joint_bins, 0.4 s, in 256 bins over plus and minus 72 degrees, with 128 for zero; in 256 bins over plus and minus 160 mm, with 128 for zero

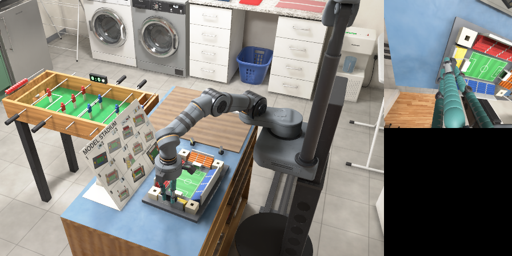R joints -9 -59 56 54 -24 83 -14, 403 475 81, 1 -1 -100, 85 -53 1, 28. Torso joints 757. Base. Camera -68 1370 1173, 31 -74 -60, -92 -39 1

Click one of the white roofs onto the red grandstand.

128 128 127 128 128 129 128 66 128 128 128 128
